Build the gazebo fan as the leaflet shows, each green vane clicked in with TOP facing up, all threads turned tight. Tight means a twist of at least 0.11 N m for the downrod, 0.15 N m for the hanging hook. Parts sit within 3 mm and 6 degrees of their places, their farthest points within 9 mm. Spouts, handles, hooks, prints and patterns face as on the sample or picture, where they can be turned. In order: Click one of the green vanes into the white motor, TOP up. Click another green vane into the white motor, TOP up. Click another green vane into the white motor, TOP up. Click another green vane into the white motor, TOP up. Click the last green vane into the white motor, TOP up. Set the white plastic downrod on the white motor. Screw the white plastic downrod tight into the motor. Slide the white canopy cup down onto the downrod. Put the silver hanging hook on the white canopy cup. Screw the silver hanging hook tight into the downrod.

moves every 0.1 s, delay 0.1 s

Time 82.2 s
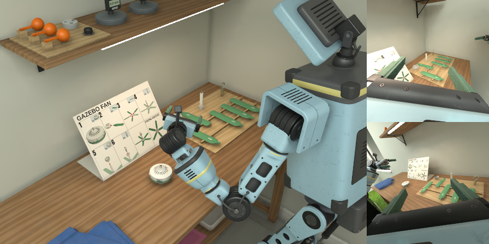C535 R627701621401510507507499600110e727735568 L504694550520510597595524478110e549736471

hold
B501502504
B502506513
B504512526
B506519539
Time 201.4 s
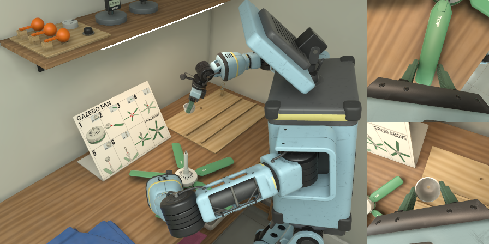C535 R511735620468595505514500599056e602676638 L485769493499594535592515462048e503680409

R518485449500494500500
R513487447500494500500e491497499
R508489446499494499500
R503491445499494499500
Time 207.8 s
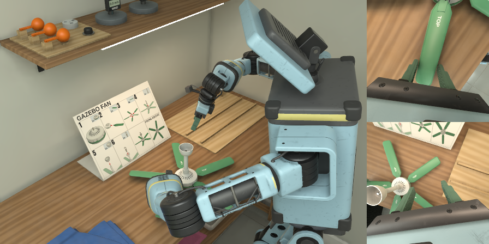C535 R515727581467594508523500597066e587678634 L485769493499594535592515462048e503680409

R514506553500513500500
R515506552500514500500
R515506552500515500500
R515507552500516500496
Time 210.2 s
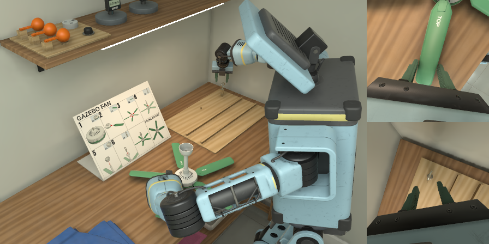C535 R555744711505594533599501485046e604677638 L485769493499594534592515462048e503680409

R501500507
R500500502
hold
hold
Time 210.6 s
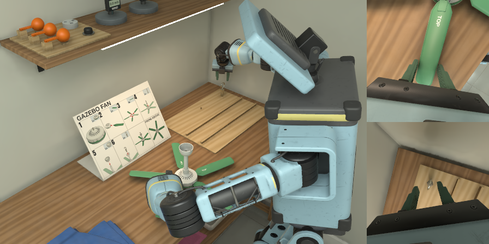C535 R556744714507594533598500481046e601678638 L485769493499594534592515462048e503680409

R500507500500500500495
R501515501500500500492
R501523501
R501527500
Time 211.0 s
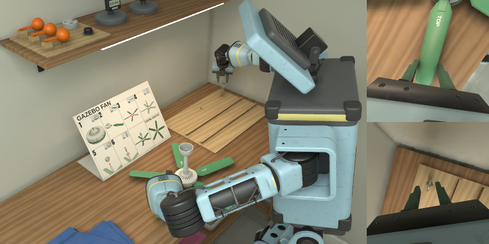C535 R556750714507594533598500481038e599680637 L485769493499594534592515463048e503680409

R500528499500501501500
R500525500
R500520501501500500500
R500515500
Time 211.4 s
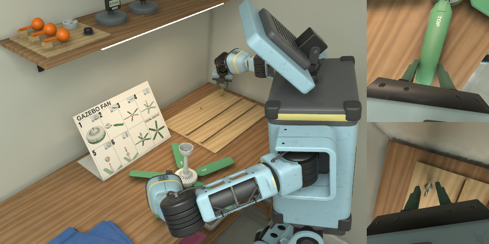C535 R556761714506594534598501481038e592686633 L485769493499594534592515462048e503680409

R500508500
R500503500
hold
R500500500500500500462
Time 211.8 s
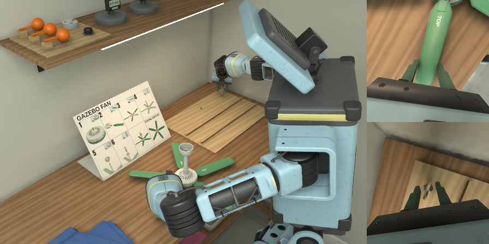C535 R556763714506594534598501481038e590687632 L485769493499594534592515462048e503680409

hold
R500501500
hold
hold
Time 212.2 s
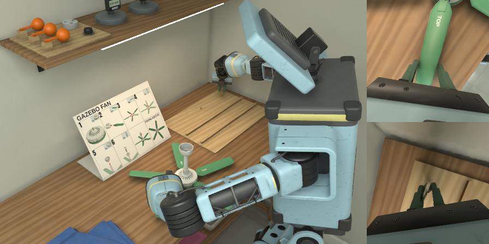C535 R556763714506594534598501481020e590688632 L485769493499594534592515463048e503680409

hold
R499492500
R499482500
R499467498
R498460493499499500500
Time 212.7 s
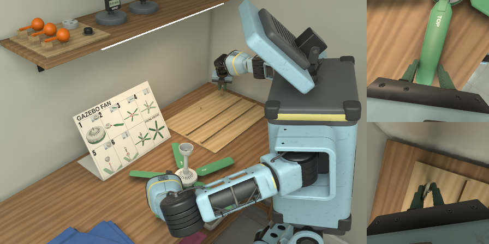C535 R556758714506594534598500481020e597683636 L485769493499594534592515462048e503680409

R495464483499497500500
R491474473500495500500e533480509
R489481464500493500500
R486484456499491500500
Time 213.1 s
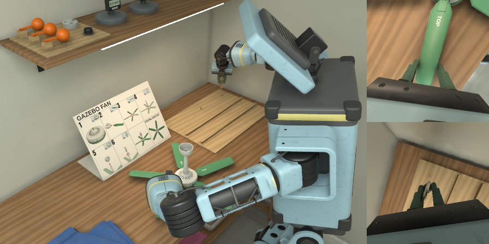C535 R553744705505594535599500486020e611675640 L485770493499594534592514462048e503680409

R484485451499490500500
R483487449499490500500
R483487449500490500500
R482487450500490500500
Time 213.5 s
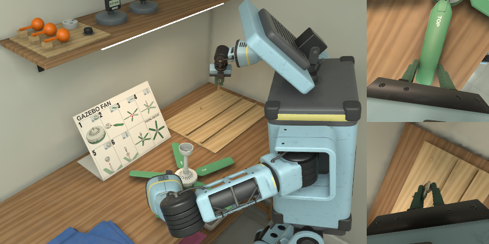C535 R547737684499594535600500501020e619671640 L485769493499594534592515463048e503680409

R482487450499490500500
R482487449499491500500
R483487449499491500500
R482487449500490500500
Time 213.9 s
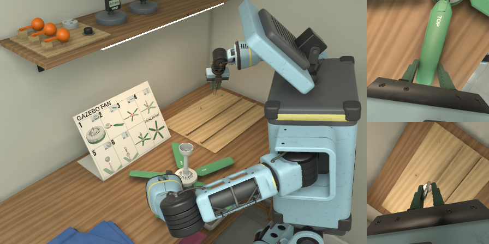C535 R540732662495594534599501514020e619671640 L485769493499594534592515462048e503680409

R482486450500490500500e487499500
R483487449500490499500
R483486449499490500500
R484488449499490500500
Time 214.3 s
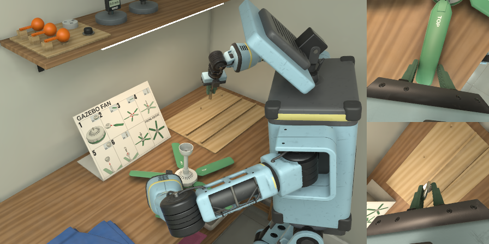C535 R533726640490594533596500529020e612671640 L485769493499594535592515462048e503680409

R484488450500490500500
R484489449500490500500
R485489448500491500500e467503495
R486491447500491499500e465502493
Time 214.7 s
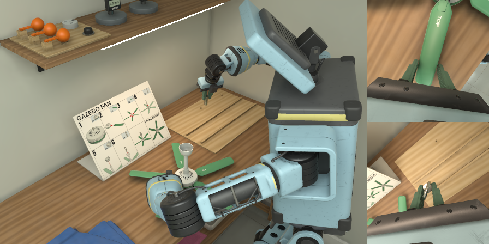C535 R526721618485594531590501543020e600673638 L485769493499594534592515462048e503680409

R487493448500490499500
R487492447500490500500
R489495446499490500500
R489496446499490500500e460503482
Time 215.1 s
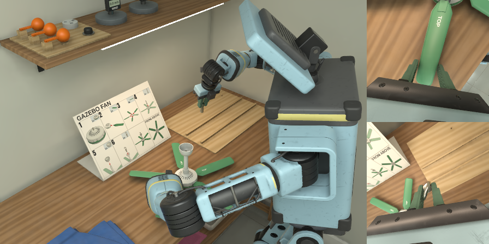C535 R521718595481594529583500555020e584675633 L485769493499594534592514462048e503680409

R489497446500490500500e459492481
R490498446500491500500e459482478
R491498446500491500500e460484475
R491498446500490500500e461484471
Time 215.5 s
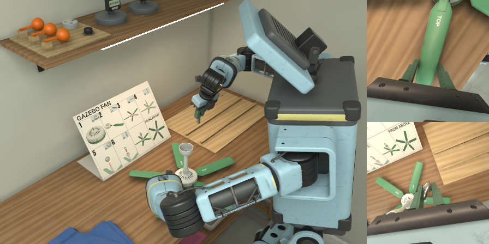C535 R517716572477594526575500567020e566670623 L485769493499594534592515462048e503679409

R491499446500490500500e462488468
R491497446500491500500e464491465
R492499447499491500500e467487464
R491499451499491501500e472486464
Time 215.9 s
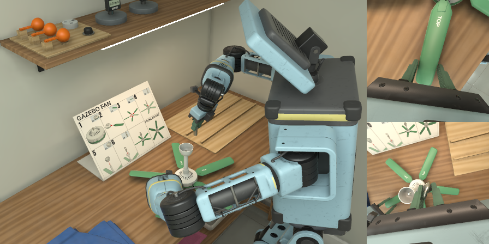C535 R513716549474594522564499577020e550665607 L485770493499594534592514462048e503680409

R493498459500492500500
R495499470500494500500
R497499482
hold
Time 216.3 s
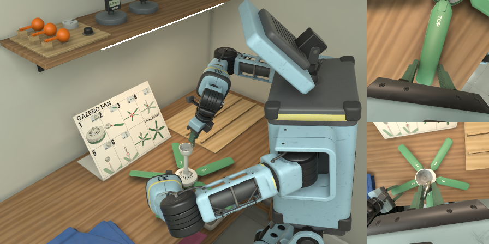C535 R511716533472594520556500583020e543663597 L485769493499594534592515463048e503680409

hold
hold
R500500500
R498501502
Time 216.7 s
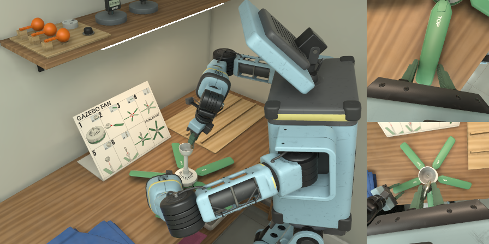C535 R511716532471594519556500583020e543663596 L485769493499594534592515462048e503680409

R493502505
R488506509501500500500
R486511511502500500500
R488514510
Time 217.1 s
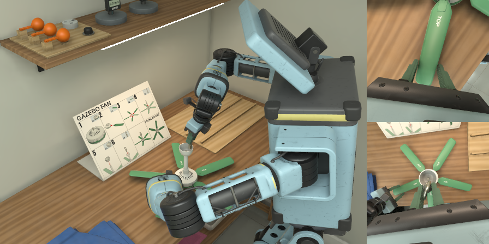C535 R507717535471594520556499583020e544664598 L485769493499594534592515462048e503680409

R493513506
R498509502
R500504500
hold
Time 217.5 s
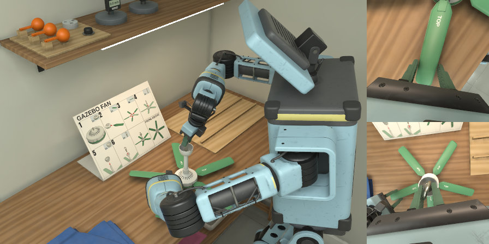C535 R504722537471594521556499583020e544667598 L485769493499594534592515462048e503680409

hold
hold
R500502500
R500504500
R500506500
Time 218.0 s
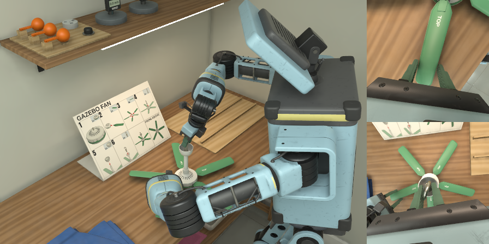C535 R505723537471594521556499583020e544667598 L485769493499594534592515463048e503680409

R500499500
hold
hold
hold
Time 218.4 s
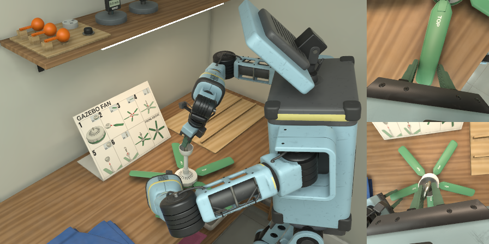C535 R505723537471593521556499583020e544667598 L485769493499594534592515462048e503680409

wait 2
R500497500
R501494500
R501493500
R500494500
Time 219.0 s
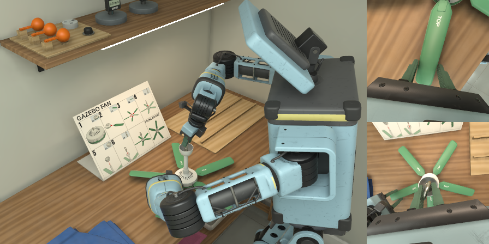C535 R505721537471593521556498583020e544666598 L485769493499594534592515462048e503680409

R499496500500501500500
hold
hold
hold
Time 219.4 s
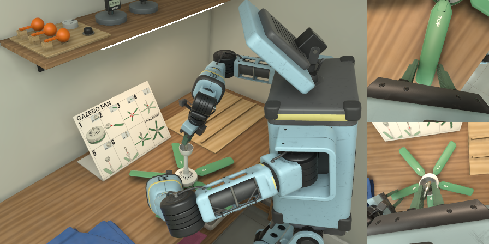C535 R505720537472593521557498582020e544666598 L485769493499594534592515462048e503680409

R501501500
R501503499
R500505499
R500506500
R500506500500500501500
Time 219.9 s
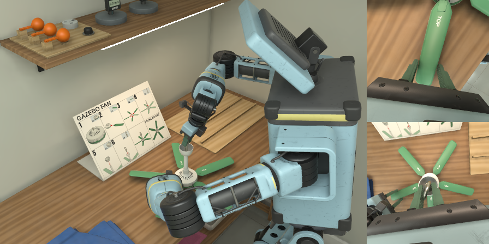C535 R505722536472594521557498582020e544667598 L485769493499594534592515462048e503680409

R500505500
R500505500
R500506500
R500506500
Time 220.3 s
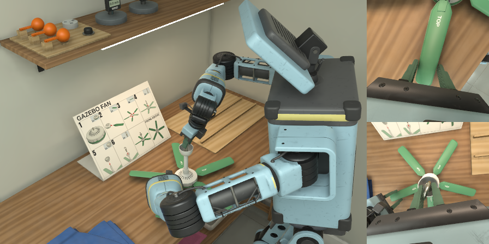C535 R505724536471593521557499582020e544668598 L485769493499594534592515462048e503680409

R500505500
R500500500
hold
hold
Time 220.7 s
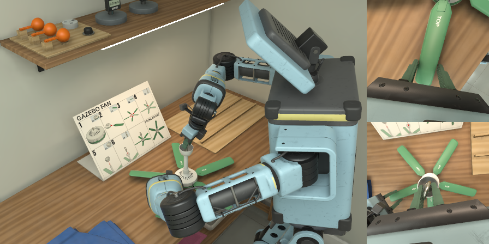C535 R505725536471593521557499582020e544668598 L485770493499594534592514462048e503680409

hold
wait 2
R500500500500500500528
hold
hold
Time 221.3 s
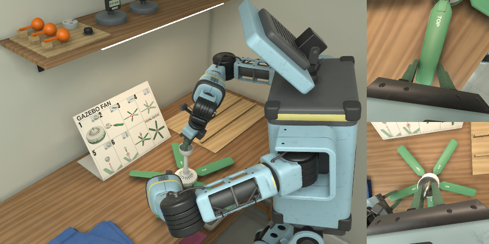C535 R505725536471593521557499582028e544668598 L485769493499594534592515462048e503680409

hold
hold
hold
R500500500500500499500
R500500500499498497500
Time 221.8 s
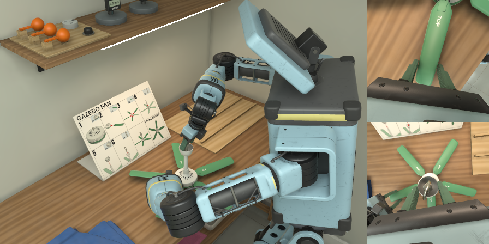C535 R505725536471593521557499582048e544668598 L485769493499594534592515462048e503680409

R500500500497496495500
R500500500495494493500
R500500500494492490500
R500500500493490489500
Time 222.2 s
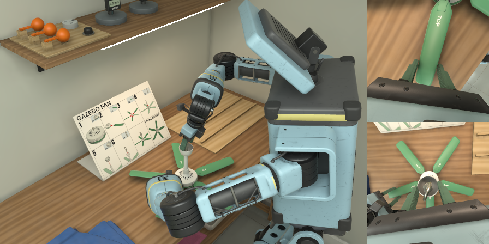C535 R505725536478596515551498586048e545669600 L485769493499594534592515462048e503680409

R500500500493490488500
R500500500493491489500
R500500499494492491500
R501500499496494493500
